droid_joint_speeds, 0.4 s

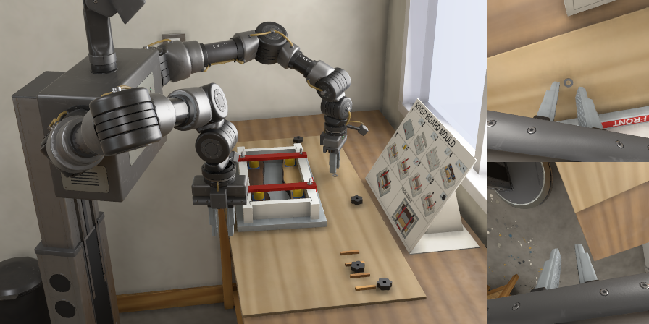R joints 130 43 -117 134 -71 21 -101, 402 -284 1136, 1 0 -100, 99 14 1, 23. L joints 95 41 -126 71 -61 14 -69, 583 449 921, 0 0 -100, -19 -98 0, 26. Torso joints 812. Base. Camera 716 -1441 1904, -20 87 -45, 98 20 -4

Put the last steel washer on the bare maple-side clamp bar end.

[0.00, 0.00, 0.00, -0.01, 0.00, 0.00, -0.01, 0.79, -0.13, -0.01, 0.14, -0.09, -0.04, -0.07, -0.07, 0.76, -0.002, 0.000, 0.000, 0.000]
